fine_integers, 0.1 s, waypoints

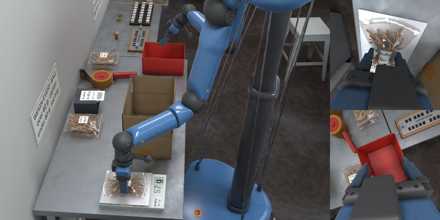R 437 -403 976, 57 0 -82, 1 -100 0, 94. L 335 521 866, 0 0 -100, 19 -98 0, 62. Base. Camera -62 1486 2112, 19 -74 -64, -96 -26 2
43691,-40270,97562,29960,108,9440,9400,33467,52132,86620,-31251,-3007,40,6227,0,0,0

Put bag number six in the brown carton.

43674,-40312,97550,29964,105,9443,9400,33431,52093,86690,-31234,-3001,-94,6769,-54,23,3
